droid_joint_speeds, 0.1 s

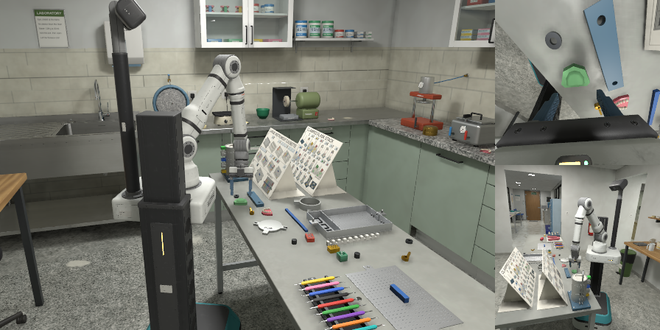R joints 38 36 137 -32 26 -10, 260 -220 58, -34 -2 -94, 6 -100 0, 73. Torso joints 558. Base. Camera -1371 -449 713, 95 11 -30, 12 -99 0

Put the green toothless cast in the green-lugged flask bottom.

[-0.02, 0.23, -0.03, -0.21, -0.16, 0.26, 0.34, 0.001, 0.000, 0.000, 0.00]
